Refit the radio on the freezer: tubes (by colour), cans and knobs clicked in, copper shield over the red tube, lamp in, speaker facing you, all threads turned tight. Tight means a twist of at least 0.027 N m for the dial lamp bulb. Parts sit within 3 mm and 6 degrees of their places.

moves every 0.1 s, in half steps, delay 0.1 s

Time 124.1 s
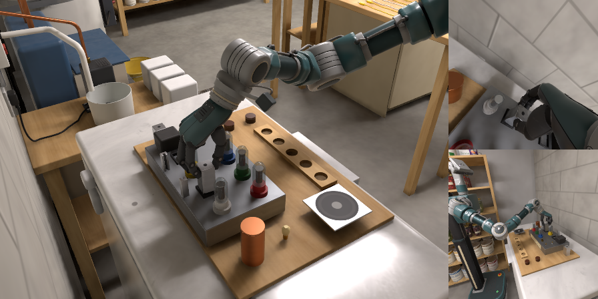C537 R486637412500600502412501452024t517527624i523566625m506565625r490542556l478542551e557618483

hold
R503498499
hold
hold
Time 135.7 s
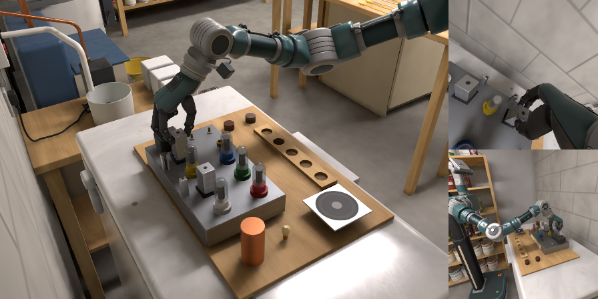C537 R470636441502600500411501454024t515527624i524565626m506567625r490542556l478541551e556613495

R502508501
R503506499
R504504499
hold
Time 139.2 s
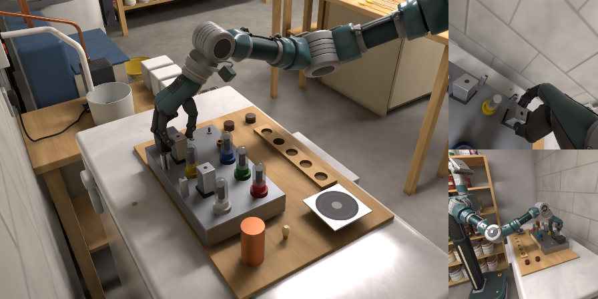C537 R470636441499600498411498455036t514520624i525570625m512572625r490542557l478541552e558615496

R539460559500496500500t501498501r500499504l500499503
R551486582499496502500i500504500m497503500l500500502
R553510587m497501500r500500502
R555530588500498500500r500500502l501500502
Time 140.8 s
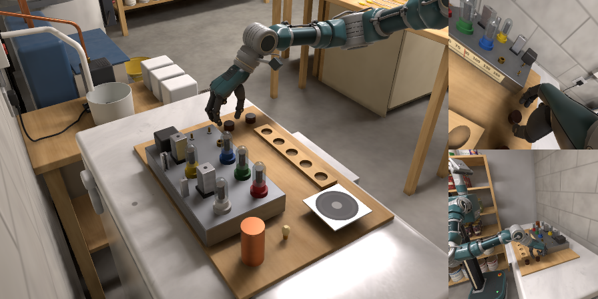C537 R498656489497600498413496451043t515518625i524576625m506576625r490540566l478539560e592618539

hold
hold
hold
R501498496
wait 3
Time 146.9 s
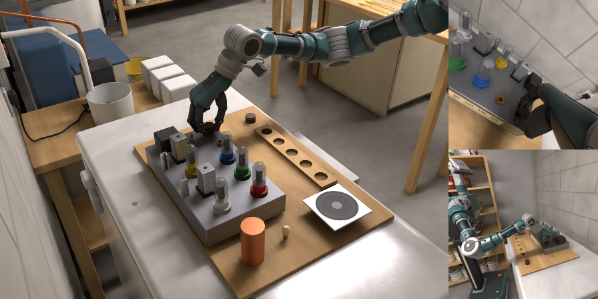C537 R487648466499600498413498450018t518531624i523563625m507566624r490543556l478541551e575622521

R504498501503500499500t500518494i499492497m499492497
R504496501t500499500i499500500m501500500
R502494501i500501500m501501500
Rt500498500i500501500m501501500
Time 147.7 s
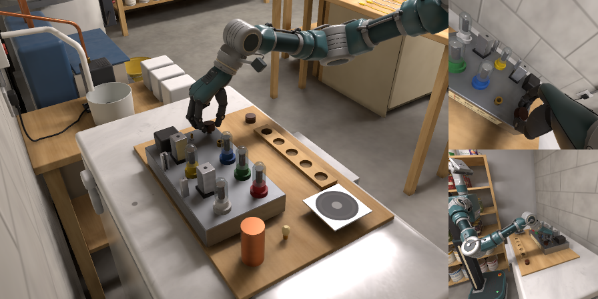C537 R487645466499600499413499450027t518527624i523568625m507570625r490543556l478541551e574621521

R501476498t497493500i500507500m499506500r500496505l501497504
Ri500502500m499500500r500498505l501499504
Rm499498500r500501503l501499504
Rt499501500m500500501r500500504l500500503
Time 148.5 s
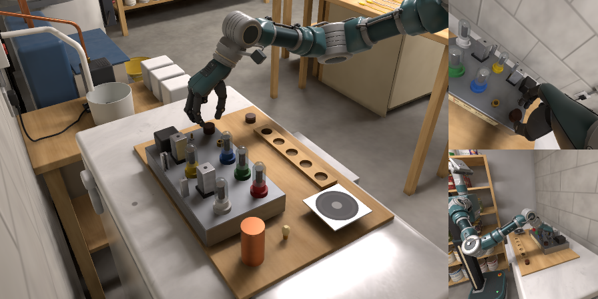C537 R486641466499600499413499450028t515526624i523568625m506570625r490540566l479539560e573619521

Rt500509500i500495500m500490500
Rt500502500i500494500m500495500
Rt500502500m500496500
Rt500505499i500496499m500497499l500500499
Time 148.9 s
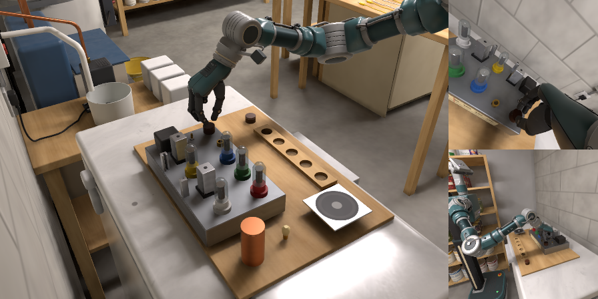C537 R486641466499600499413499450010t515534624i523560626m506559625r490540566l479539560e573619521

Rt503525490i498488495m499488494r500500498l500500498
Rt500501500i500499500m500499500r500501500l501500500
Rt501511496i499494498m500494498r500500499l501500499
Rt499492503i501504501m501505502r500500501l500500501
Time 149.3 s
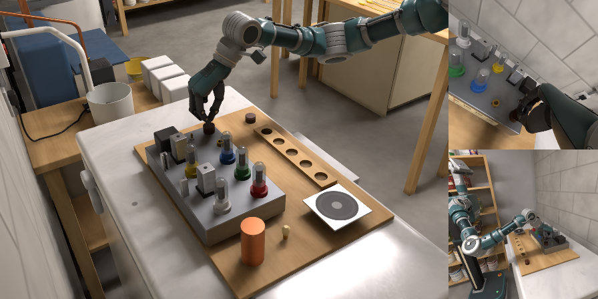C537 R486641466499600499413499450000t516543622i523554624m506553623r490540565l479539559e573619521

Rm500504502
Rl500500501
Ri500501501
hold
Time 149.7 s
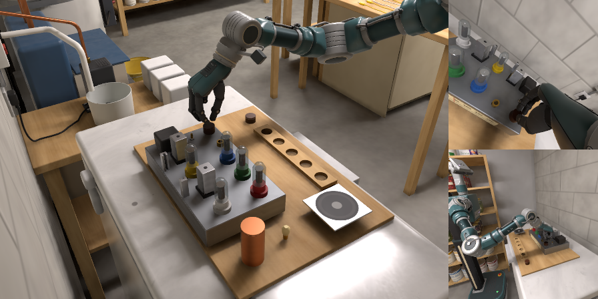C537 R486641466499600499413499450006t515537624i524558626m506557626r490540566l479539560e573619521

R503502499
R503506499
R503510499
R503512499
R504512499
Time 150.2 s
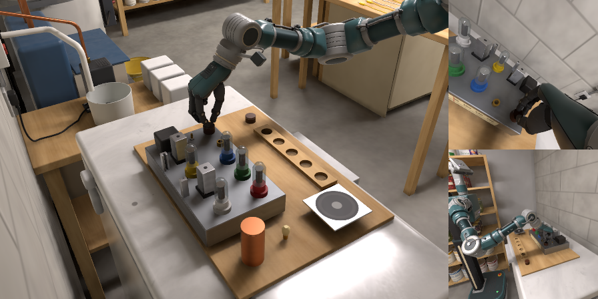C537 R486642466499600499413499450005t515537624i524557626m506557626r490540566l479539560e573620521

R504512499
R504516499
R506522500
R506526500
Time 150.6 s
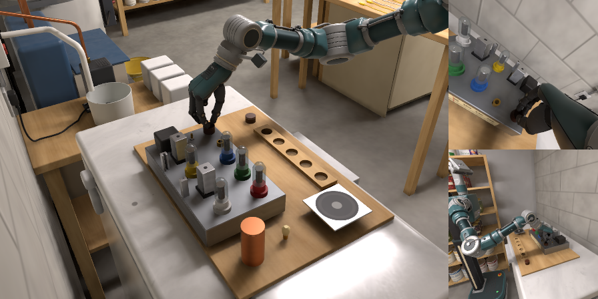C537 R486643466498600499413498450005t515537624i524557626m506557625r490540566l479539560e573620521

R506532500t501499501m501501500
R506536500
R508540503
R508544503i500501499
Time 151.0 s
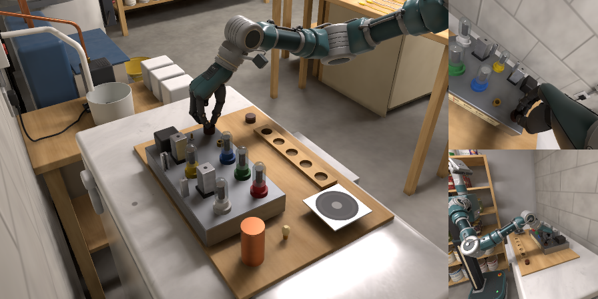C537 R487643466497600498413497450005t515537624i524557626m507557625r490540566l479539560e574621521

R508550503
R506554500
R506558500t501497501
R494504498500500500500i500502501m499501501
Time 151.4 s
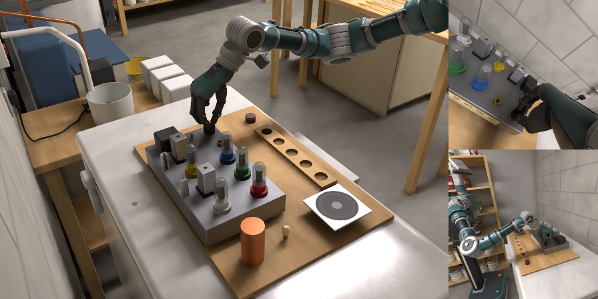C537 R487643466497600498413496450005t515539624i524558625m507559625r490540566l479539560e574621522

Rt501506498i499498499m499497499r500500499l500500499
Rt502514495i499494498m499493497r500500497l500500497
Rt502522490i498490496m499490495l501500497
Rt501517493r500500497
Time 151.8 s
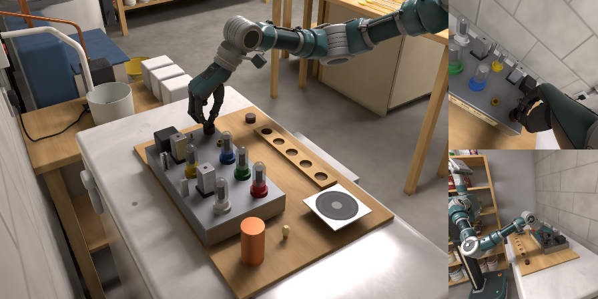C537 R486644467497600498413496450000t516545622i523555624m506554623r490540564l479539558e574621522

Ri499494498r500500497l501501497
Rt499487504i501505502m501507503r500500502l500500502
R505496497501500496500t499482503i501509502m501512503r500500502
R505490497504500493500l500500504
R506486496t500485502i500506501r500500502l500500502
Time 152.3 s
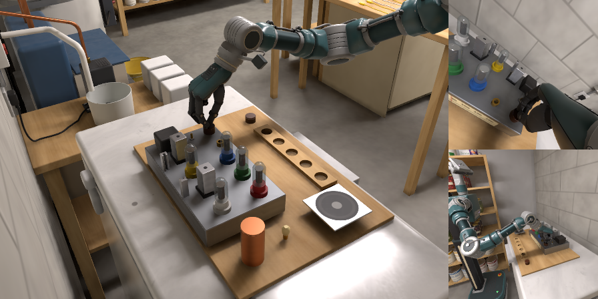C537 R486643466497600498413496450003t515541623i523559625m506558624r490540564l479539558e574621522

R506482496t500494501i500502500
R507480498500506500500t500499500
R506478500500514500500t500501500i500501500
R515482511500524500500t500495500i500506500m500506500
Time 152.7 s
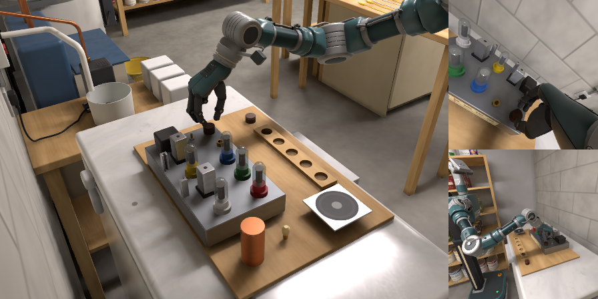C537 R487641466500600500413500451021t515528624i523564625m506564625r490540566l479539560e573619521

R525490525500532500500t500489500i500511500m500511500
R544502546500536500500t500490500i500510500m500510500
R557514563500536500500
R566526575500534500500
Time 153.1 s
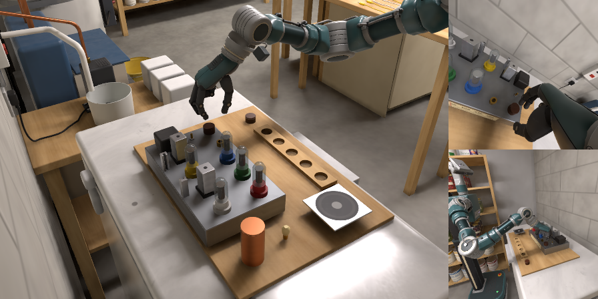C537 R491639471500600500405500469039t515520624i523574625m506574625r490540566l479539560e576619525

R569532578501532498500
R569536576501530498500
R566538573501532498500
R556538561502532501500
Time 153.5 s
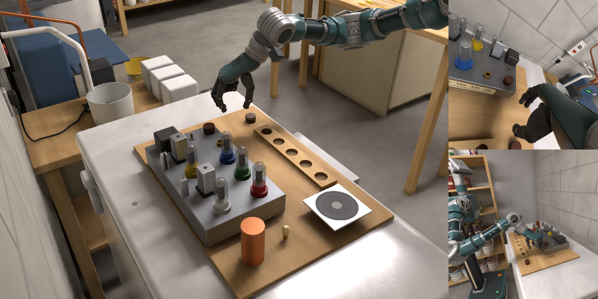C537 R504645486500600499400500492043t515518624i523576625m506576625r490540566l479539560e591617539

R544534546502532501500
R528528528500526500500
R518524516501516498500
R510516508501508498500
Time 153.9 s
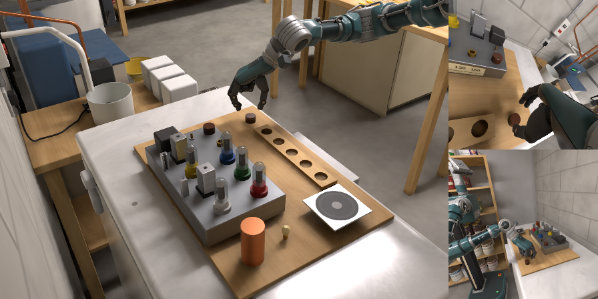C537 R513652496499600500401499513043t515518624i523576625m506576625r490540566l479539560e602616546

hold
hold
hold
R501514498t500501500
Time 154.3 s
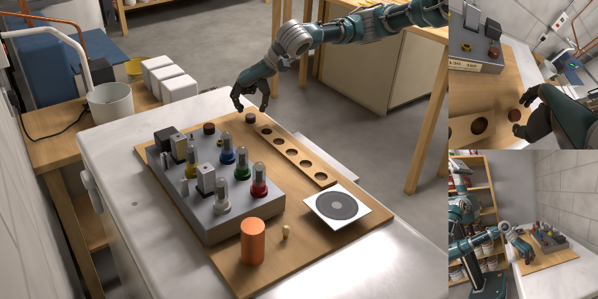C537 R514654497500600500401500517043t515518624i523576625m506576625r490540566l479539560e603617546

R501528498t501506500i500497500m500498500l500500499
R503534497t500503500i500498500l501500500
R503526497t500505500i500495500m500495500l501500500
R503516499t500504500i500495500m500495500l500500501
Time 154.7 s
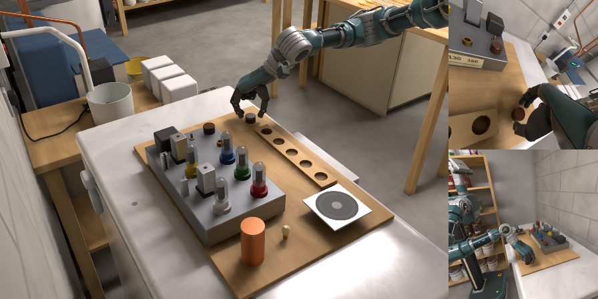C537 R514659497500600500401500517037t515521624i523574625m506574625r490540566l479539559e603619545

Rt500504500i500495500m500495500
Rt500504500i500495500m500495500
Rt500504500i500495500m500495500
Rt500504500i500495500m500495500l500500499
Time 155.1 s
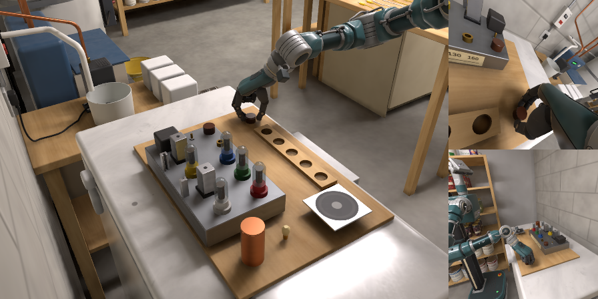C537 R514660497500600500401500517026t515526624i523567625m506567625r490540566l479539560e604620544

Rt500499500i500499500m500495500
Rt500508498i500496499m500497499
Rt501518495i499493498m500494497r500500497l501500497
Rt502522493i499491497m499493496
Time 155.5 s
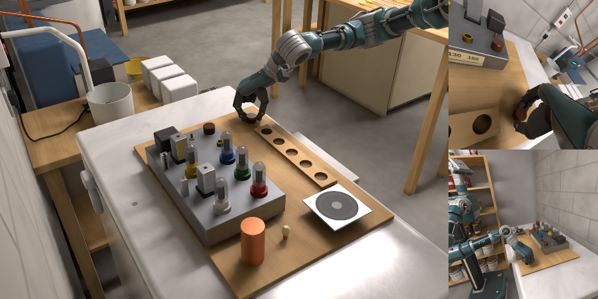C537 R514660497500600500401500517023t515526624i524565625m506565625r490540566l479539559e604620544

R501492496500504500500t501516496i499493498m499494498r500500497
R499478496500510500500t501516496i499491498m500493498r500500497l501500497
R492460487500520500500
R477448473500530500500r500500497
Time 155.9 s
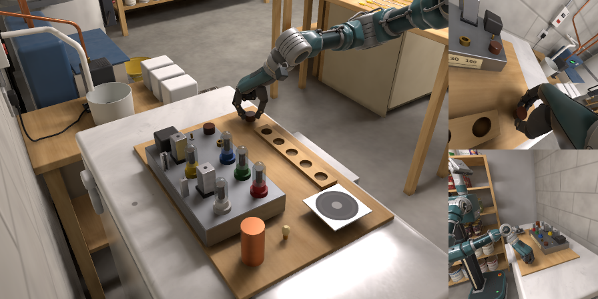C537 R514658497500600500402500521021t515529624i524565626m506565625r491540561l479539555e603620544

R460444457500534500500i498491497r500500497l500500498
R445446444500534500500
R436450432500532500500
R434454427500528500500t502516495m499493497r499501498l500501499
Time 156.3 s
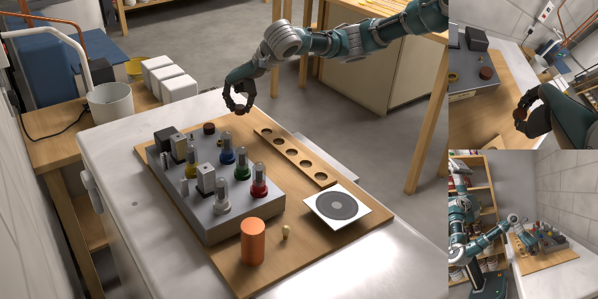C537 R506649490501600500408501540021t515528624i524565625m507565625r491540559l479539553e589625533

R432458427502524501500
R432462427501524503500
R430470426499526502500r500502499l500501499
R430478426499530502500
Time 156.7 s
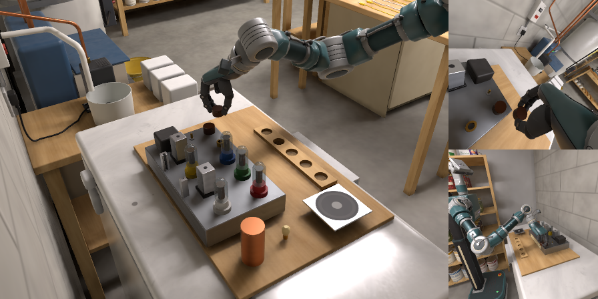C537 R490640474500600500418500558021t515528624i523565625m506564625r490540557l479540552e571625511

R436490432500530500500
R451500446500530500500t502518495i499490497m500492497r500502499l500501499
R468514464499522502500t502520494i499489497m500491497
R484524480499512502500t502521493i499488496m500491496
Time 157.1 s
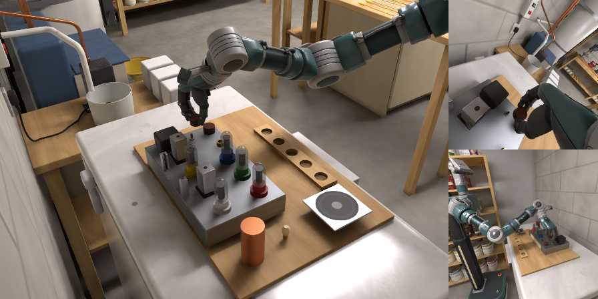C537 R478639462501600500432501573021t515529624i524565625m506564625r490543556l478542551e559620490

R493524489
R499512496
hold
hold
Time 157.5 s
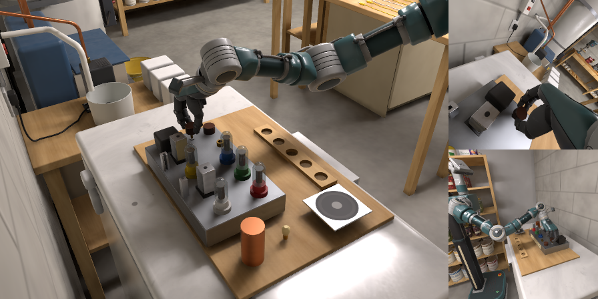C537 R476642460501600500434500575021t515529624i524565625m506564625r490543556l478542551e558620486

hold
R503502499499500502500
R503504499
R503508499499500502500e500498506
R503508499
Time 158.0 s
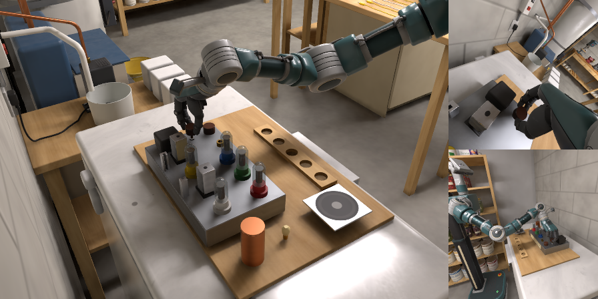C537 R476643460500600500434500575021t515529624i524565625m506564625r490543556l478542551e559620486

R503510499t502520494i498489497m500492497
R503512499
R503512499
R503512499t502524492i498487496m500490496l500500501
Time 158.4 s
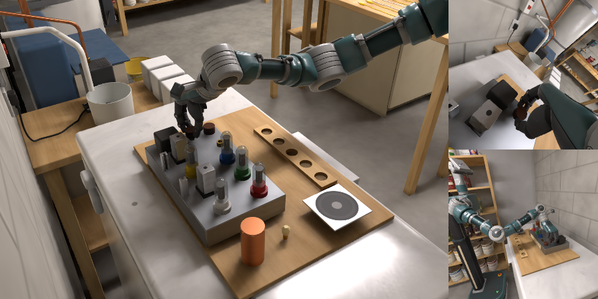C537 R476645460499600499434500575021t515529624i524565625m506564625r490543556l478542551e559620487

R503510497t504536484i497480493m499484493r499499501
R505512497t505541480i496478491m499481491
R505512497t506542478i496477490m499480490
R505516497i496476490r500501499
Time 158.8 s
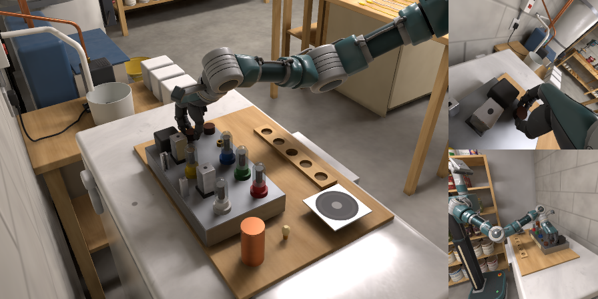C537 R476647460499600499434500575020t515530624i524565625m506564625r490543556l478542551e559621487

R506522496l501500499
R504526495
R506530496
R506534494i496477491
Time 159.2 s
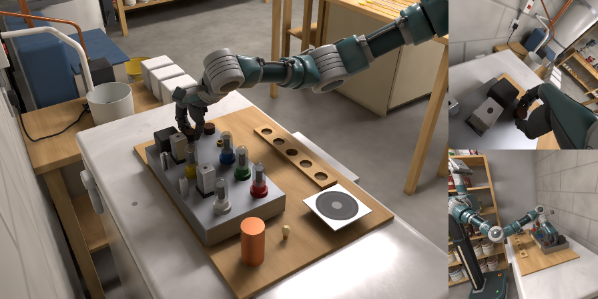C537 R476648460498600499434499576019t514530624i524565625m507564625r490543556l478542551e560622487

R506538494
R506542494
R507546492
R499502497501500498500
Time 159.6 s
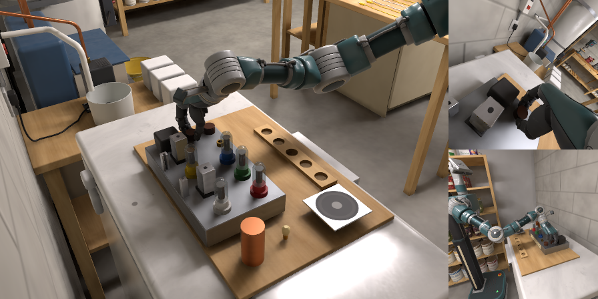C537 R476648460497600500435498576019t513531623i523565625m507565624r490543556l478542551e560622487

R499492497
hold
R502494494498498499500
R502496494
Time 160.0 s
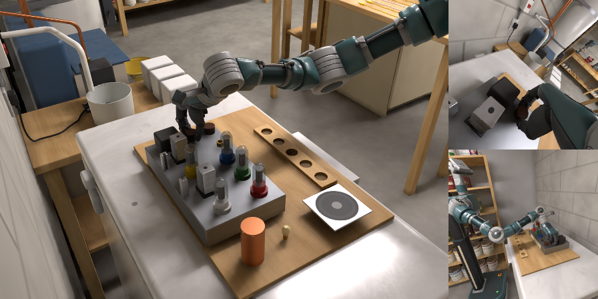C537 R476649460498600500435498576019t511530623i522565625m507563624r490543556l478542551e560622487

hold
R504494495t507533486i499483494m498486494
Rt502512497i500494499m499495499
R504492495498500499500t500499500i499500500m501500500
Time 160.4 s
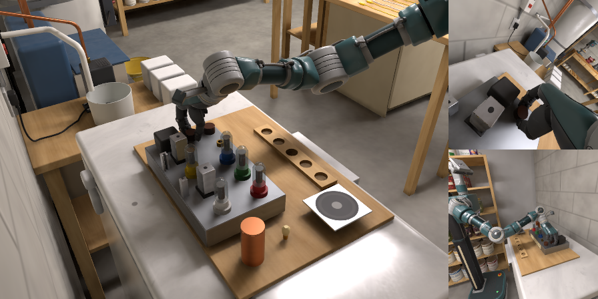C537 R476649460499600500434499575019t512530623i523565625m507563624r490543556l478542551e560622487

Rt500499500i499501500m501501500
R504492495t500498499i499501499m501501499
Ri500501499m500501499
R501488496500498500500t501493500i500504500m500505500r500499501l500499501
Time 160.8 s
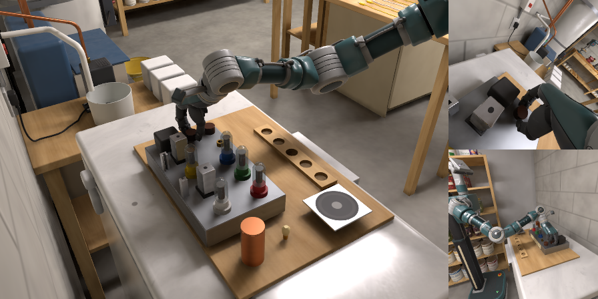C537 R476648460499600499434500575024t511528623i522568626m508566625r490543556l478542551e560622487

R503470497500490500500t502489501i501510500m499511500r500499502
R504450495502480501500t502491501i501510500m499512500r500498506l500499504
R507436492502470501500t502495501i501504500m499506501r500499504l501497505
R510434484500464500500i501499500m499499501r500498506l501498506
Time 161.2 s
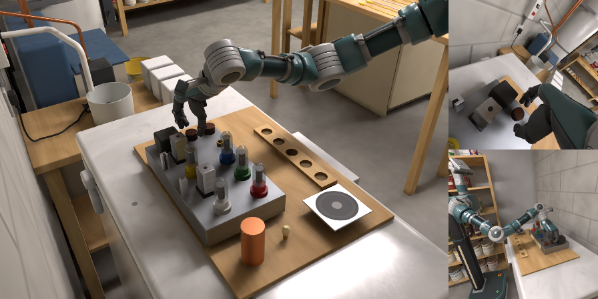C537 R476643459499600499429500571043t513519624i523577625m507577625r490542558l478541552e559621488

R514436471500460500500r500499505
R520442458500460500500t501497500i500502500m500501500l500501503
R525450443502458501500t501493500i500507500m500507500r500500502l500500502
R531458432500458500500r500500501
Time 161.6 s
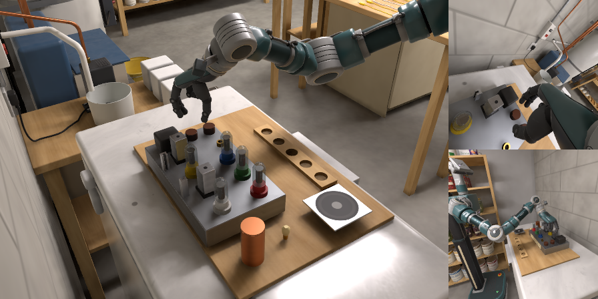C537 R478631454499600499413500550045t514517624i524577625m506577626r490540565l478539558e558618491

R536468417500458500500e493492483
R541474408500460500500e493494477
R545484397500460500500e495498465
R547492391500462500500e496502454
